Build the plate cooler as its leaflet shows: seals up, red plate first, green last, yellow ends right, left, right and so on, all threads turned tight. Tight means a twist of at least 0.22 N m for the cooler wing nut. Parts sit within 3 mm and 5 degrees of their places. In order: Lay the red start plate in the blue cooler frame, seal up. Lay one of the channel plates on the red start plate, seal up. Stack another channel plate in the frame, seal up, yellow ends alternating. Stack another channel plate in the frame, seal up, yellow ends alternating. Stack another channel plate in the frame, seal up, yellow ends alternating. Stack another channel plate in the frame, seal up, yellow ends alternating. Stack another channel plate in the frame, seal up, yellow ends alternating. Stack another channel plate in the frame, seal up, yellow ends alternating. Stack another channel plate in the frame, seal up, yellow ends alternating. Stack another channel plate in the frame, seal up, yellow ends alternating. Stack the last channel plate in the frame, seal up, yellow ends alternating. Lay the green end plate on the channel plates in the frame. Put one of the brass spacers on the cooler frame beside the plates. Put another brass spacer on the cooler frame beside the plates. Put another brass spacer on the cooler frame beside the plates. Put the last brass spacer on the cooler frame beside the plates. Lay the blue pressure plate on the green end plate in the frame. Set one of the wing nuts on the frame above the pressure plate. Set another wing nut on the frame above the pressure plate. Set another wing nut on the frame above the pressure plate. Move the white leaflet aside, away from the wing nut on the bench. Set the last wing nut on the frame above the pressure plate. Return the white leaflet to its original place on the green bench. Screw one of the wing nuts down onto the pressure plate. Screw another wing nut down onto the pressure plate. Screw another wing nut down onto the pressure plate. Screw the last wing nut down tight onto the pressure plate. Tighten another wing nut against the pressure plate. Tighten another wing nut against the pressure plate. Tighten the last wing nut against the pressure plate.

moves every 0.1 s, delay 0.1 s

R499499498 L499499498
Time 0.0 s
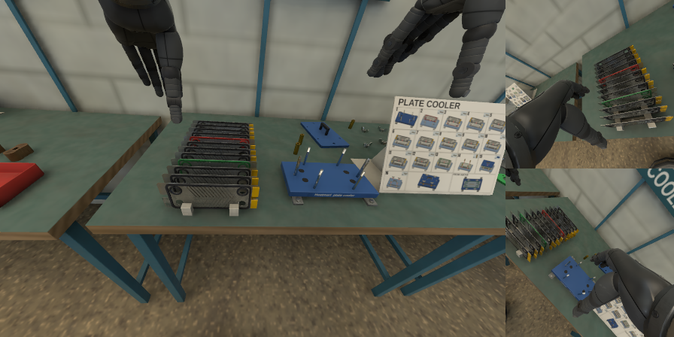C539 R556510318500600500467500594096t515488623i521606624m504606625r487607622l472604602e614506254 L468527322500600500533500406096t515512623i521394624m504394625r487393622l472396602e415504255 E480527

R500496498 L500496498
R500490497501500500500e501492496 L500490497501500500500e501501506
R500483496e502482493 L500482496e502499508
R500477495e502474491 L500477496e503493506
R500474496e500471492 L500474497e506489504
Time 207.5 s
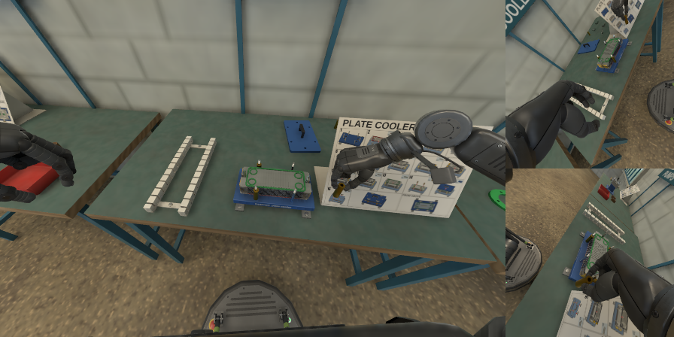C548 R556595319500600500402500522004t516533624i516559625m507545562r490542556l478542551e632559257 L412558291500600500431500428034t515478624i524429625m506429625r490460566l478461560e360554223 E497546

R445489514500494500500
R453495512500495500500
R466503508500496500500
R482507504
R494508501501499501500
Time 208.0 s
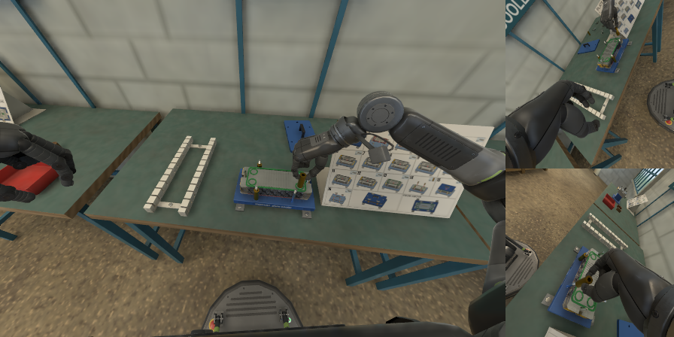C548 R532594325501600499401501512004t516533624i516559625m507545562r490542556l478542551e618565283 L413558291500600500431500428034t515478624i524429625m506429625r490460566l478461560e360554223 E497546

R500505500
hold
hold
hold
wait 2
R501500500
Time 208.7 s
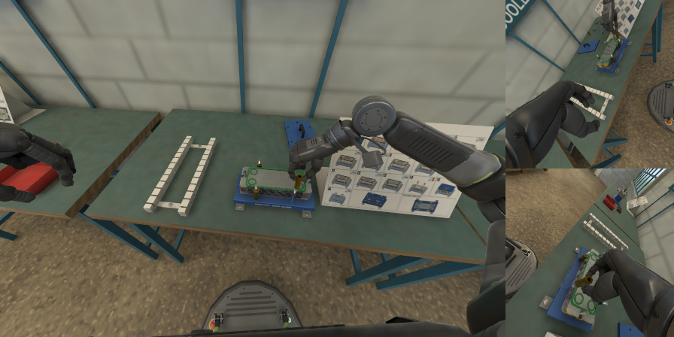C548 R532595325500600500401500512004t516533624i516559625m507545562r490542556l478542551e618566283 L412558291500600500431500428034t515478624i524429625m506429625r490460566l478461560e360554223 E497546

R502500499
hold
hold
hold
R501501501500500501500
R501504502500500502500
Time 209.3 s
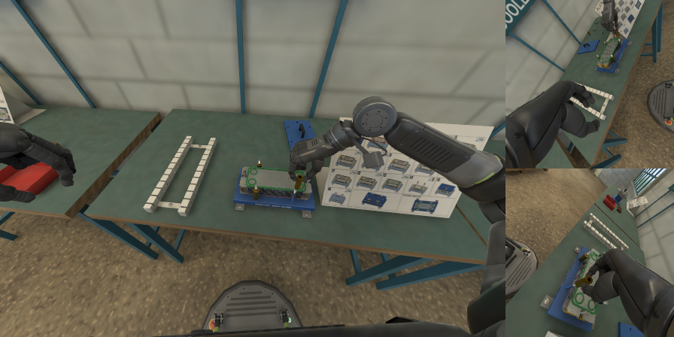C548 R532595325500600500401500512004t516533624i516559625m507545562r490542556l478542551e618566283 L412558291500600500431500428034t515478624i524429625m506429625r490460566l478461560e360554223 E497546

R501507501
R501509501500500501500
R501513501500500501500
R500517500
R500523500
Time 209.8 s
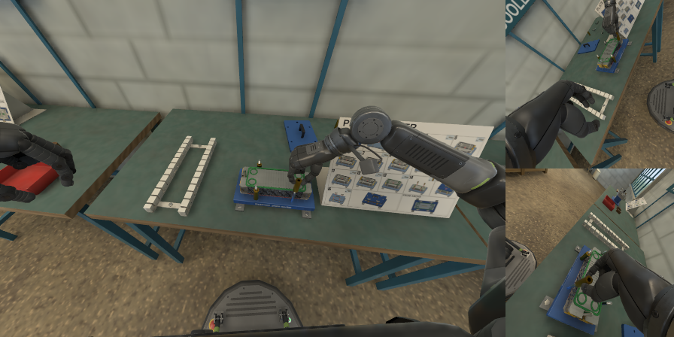C548 R532602325497600500401497512004t516533624i516559625m507545562r490542556l478542551e619569281 L412558291500600500431500428034t515478624i524429625m506429625r490460566l478461560e360554223 E497546

R501527500e501506496
R501528500
R501526500
R500519500
R500510500
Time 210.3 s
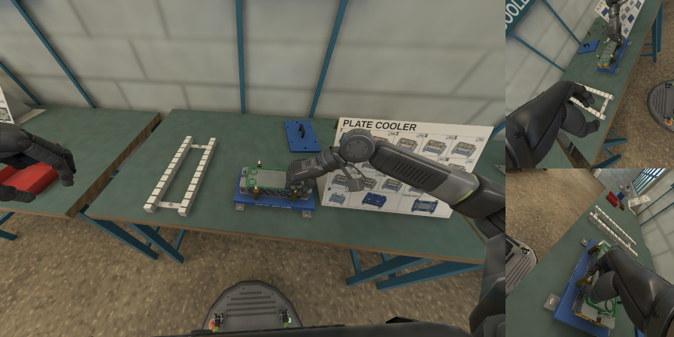C548 R532616325497600500401497512004t516533624i516559625m507545562r490542556l478542551e619573279 L412558291500600500431500428034t515478624i524429625m506429625r490460566l478461560e360554223 E497546

R500503501
R501501500
hold
hold
hold
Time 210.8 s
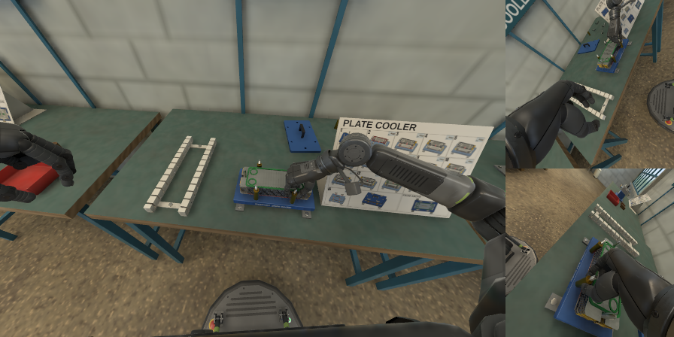C548 R532617325497600500401497512004t516533624i516559625m507545562r490542556l478542551e619573279 L412558291500600500431500428034t515478624i524429625m506429625r490460566l478461560e360554223 E497546

Lt500503501i499495501m500504498
Lt500514502i497484502m499517487
Lt500525501i495474501m499526469
Lt501529498i494475498m500523460
Rt500513496r500501499 Lt500522497i494482496m501510468
Lm501502480
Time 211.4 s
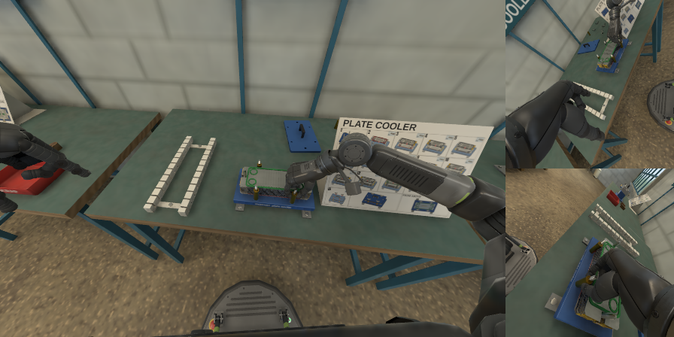C548 R532617325497600500401497512004t516533624i516559625m507545562r490542556l478542551e619573279 L412558291500600500431500428064t515508624i517401626m506457584r490460566l478461560e360554223 E497546

hold
Lm500500495
hold
hold
Li500496499
hold
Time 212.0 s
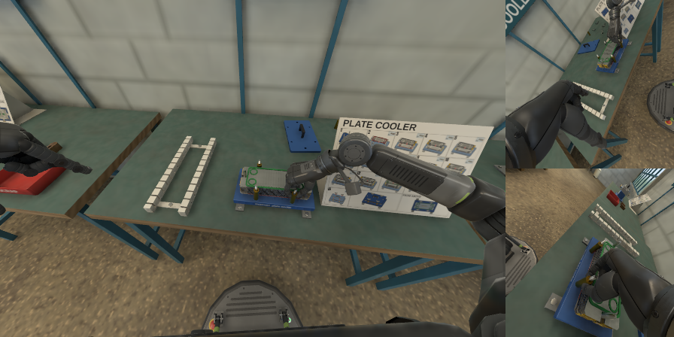C548 R532617325497600500401497512004t515533624i516559625m507545562r490543556l478542551e619573279 L412558291500600500431500428070t515512623i515398625m506457574r490460566l478461560e360554223 E497546

hold
hold
Rt501511497i502489497 L499504508t500494501i500501500
R500499501t501505499i501495499 L498510517500499500500t501488502i500506502
R500497501t500499500i500501500 L496518529500497500500t500484501i500512501
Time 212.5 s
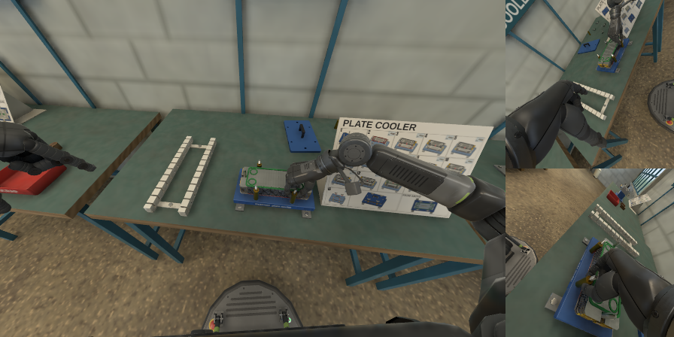C548 R532617325497600500401497512005t515533624i516560625m507545562r490543556l478542551e619573279 L412559293500600500431500428068t515509624i515396624m506457574r490460566l478461560e360554223 E497546

R500492501 L493525540500495500500t500487500i500516501
R501483500t500498500i500501500 L492529547500495500500t500490500
R502474499500501500500t500498500i500502500 L492531550500494500500t500494500i500510500
R508467496500503500500t500496500i500505500m500500501r500500501l500500501 L492532551501494501500t500492500i500505500
R516463491499506500500t500490500i499511500m500499505r500499504l500499504 L492531550501494501500i500505500
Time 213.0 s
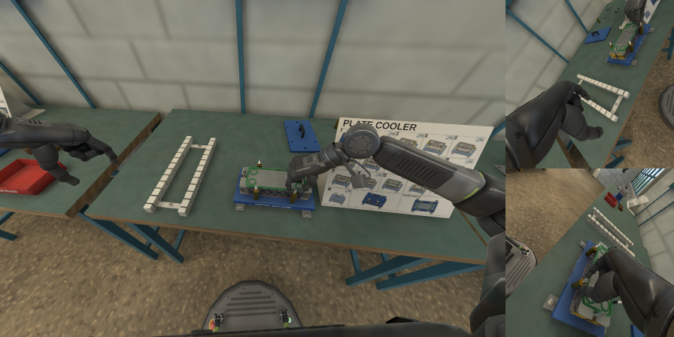C548 R532608325497600500401497513009t515530624i516562625m507545562r490543556l478542551e620571279 L408574316501600499438499422041t515492625i515415626m506457574r490460566l478461560e360551232 E497546

R526461485499509500500t500490500i499511500m500497506r500497505l500499503 L492531549501494500500i500505500
R533462480500512499500m499498507r500498506l501498505 L492531549501494500500t500496500i500506500m500500499r500500499
R537462477500514499500m499500506r500500504l500499503 L492531549501495501500t500501500i500502500m500499500r500499500e506499535
R537461477499514500500m499501505r500500504l500500503 L492531549501495501500t500496500i500505500m500500499r500500499e509499537
R537461477499514500500m500500502r500500502l500500502 L491530550502494500500t500501500i500499500m500500501r500500501
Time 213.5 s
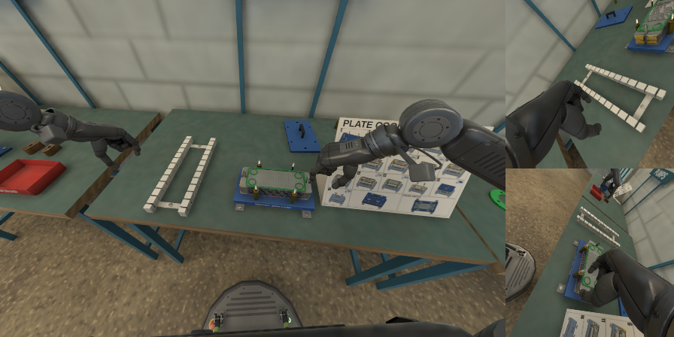C548 R548588315498600501406498533024t515520624i515574625m506543571r490541563l478540556e629560265 L404591342500600499445499416033t515486624i515421625m506456574r490460566l478461560e362551250 E497546

R537462477499514499500m500500502r500500502 L491531550501494500500
R537462478499514499500r500500502l501500501 L491531550501494501500
R537462478499515499500l501500501 L491531550501494501500
R536463478499514500500 L491530548501494500500
R534465480499513500500 L492527544501495500500e525511537
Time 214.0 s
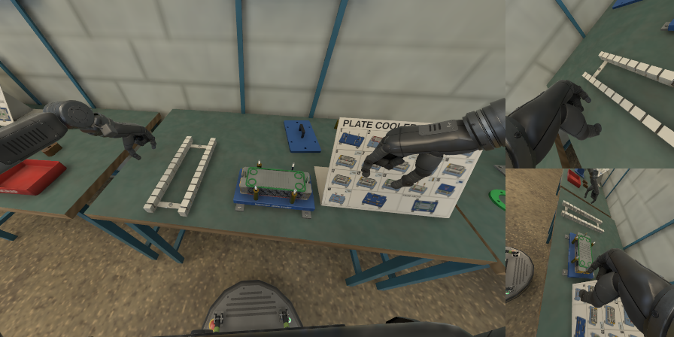C548 R567568303499600501418499557024t515519624i515574625m506543574r490540566l479540559e635551239 L399608369500600498455499411033t515486624i515420625m506456575r490460567l478461560e370555271 E497546

R527473484499510499500l500499501 L494521535502496501500
R517482490499506499500 L496512523502497501500
R508491495 L498505511
L499501504
R500499500500500500500
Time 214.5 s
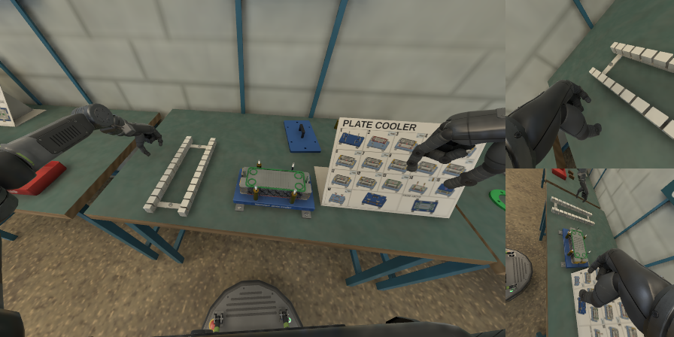C548 R577558297500600500426500567024t515519624i515574625m506543574r490540566l478539560e634549228 L397617382500600500459500409033t515486624i515420625m506456575r490460567l478461560e380559284 E497546

hold
L500499499
hold
hold
R499499500
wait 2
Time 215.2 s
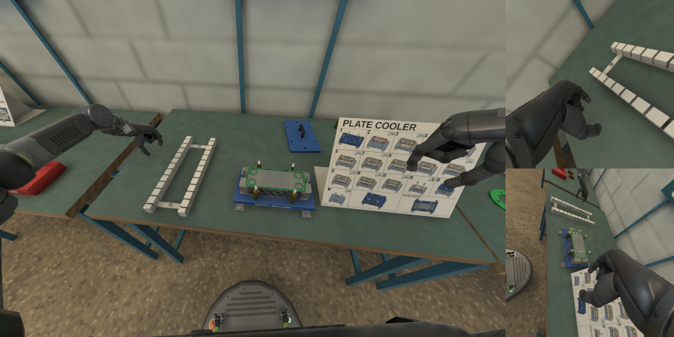C548 R577558297500600500426500567024t515519624i515574625m506543574r490540566l478539560e635549228 L397617382500600500459500409033t515486624i515420625m506456575r490460567l478461560e380559284 E497546

hold
B502498497
B506493489
B512486478
R503501502 B518479467
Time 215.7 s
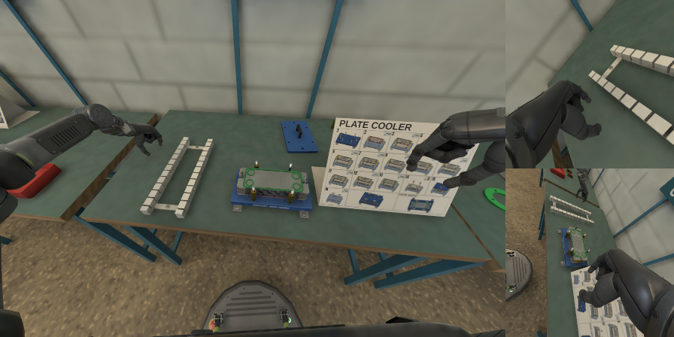C548 R577557297500600500426500567024t515519624i515574625m506543574r490540566l478539560e635549230 L397617382500600501459501409033t515486624i515420625m506456575r490460567l478461560e380560283 E497546

B524472456
B529466446
B534460438
B537455431
B538452428
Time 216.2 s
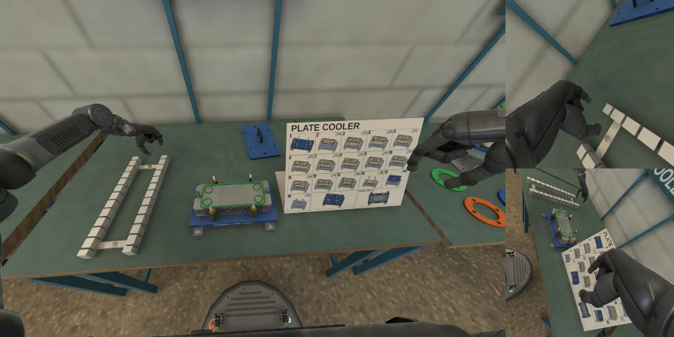C548 R577558297500600500426500567024t515519624i515574625m506543574r490540566l478539560e633549229 L398617382500600500459500409033t515486624i515420625m506456575r490460567l478461560e377559279 E497546

B539450423
B539450423
B540450423
B539451425
B536455431
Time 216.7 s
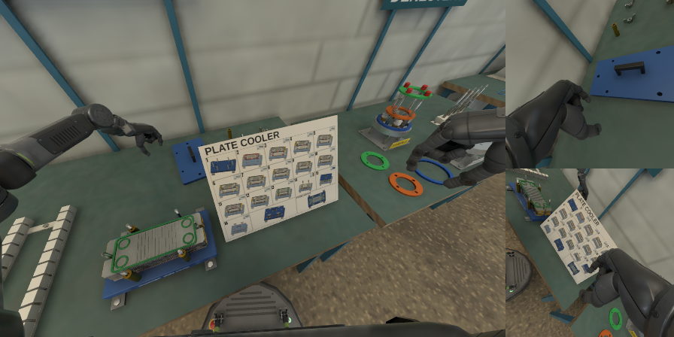C548 R577558297500600500426500567024t515519624i515574625m506543574r490540566l478539560e632549229 L397617382500600500459500409033t515486624i515420625m506456575r490460567l478461560e376559278 E497546

B534458436
B530463443
B525470453
B520477463
B514484474
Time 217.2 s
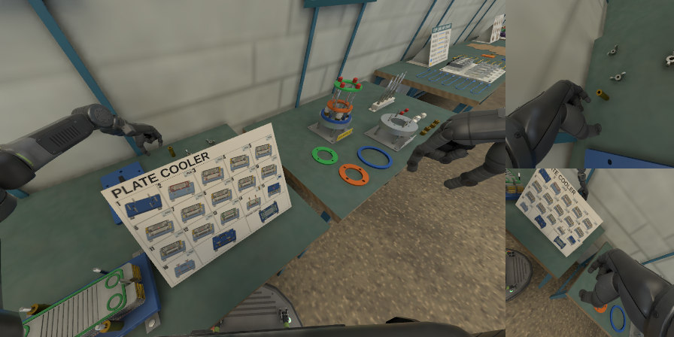C548 R577558296499600500426500567024t515519624i515574625m506543574r490540566l478539560e632549228 L397616381500600500459500409033t515486624i515420625m506456575r490460567l478461560e377559280 E497546

B508491485
hold
hold
hold
hold
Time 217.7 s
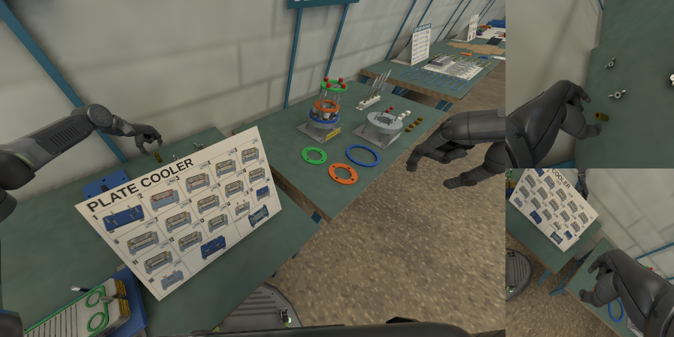C548 R577558297500600500426500567024t515519624i515574625m506543574r490540566l478539560e635549228 L397617382500600500459500409033t515486624i515420625m506456575r490460567l478461560e380559284 E497546

hold
hold
hold
hold
L499503499t500498500i500502500
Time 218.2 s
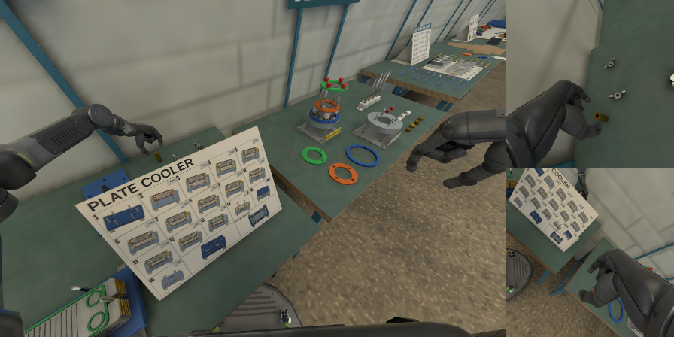C548 R577558297500600500426500567024t515519624i515574625m506543574r490540566l478539560e634549228 L397617382500600500459500409033t515486624i515420625m506456575r490460567l478461560e380559284 E497546

L498508499500499500500t500495500i500505500
L498514499
L498516499t500495500i500505500
L499514499t500496500i500505500
L499509500t500496500i500505500
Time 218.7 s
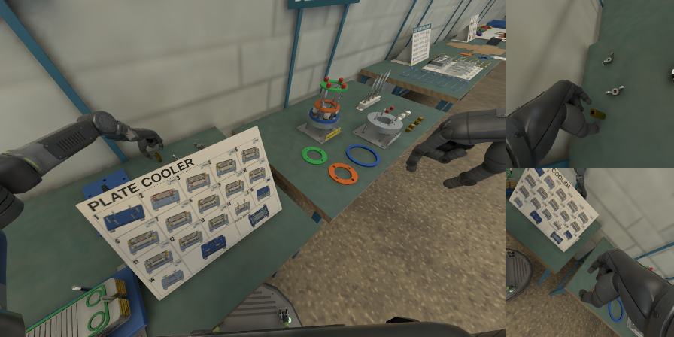C548 R577558297500600500426500567024t515519624i515574625m506543574r490540566l478539560e635549228 L396623382500600500460500408025t515481624i515426626m506456575r490460567l478461560e380562284 E497546

Lt500496500i500505500
Lt500496500i500505500
Lt500496500i500505500
Lt500496500i500505500
Lt500495500i500506500
